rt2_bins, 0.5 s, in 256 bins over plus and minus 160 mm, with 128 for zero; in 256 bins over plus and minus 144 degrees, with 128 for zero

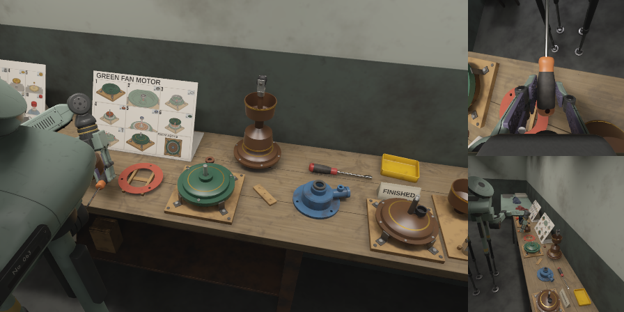R 538 79 93, -37 -34 -86, -23 93 -27, 32. Base. Camera -224 -529 934, 74 16 -65, 22 -98 1

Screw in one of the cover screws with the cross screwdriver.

0 129 111 142 115 123 108 198 128 128 128
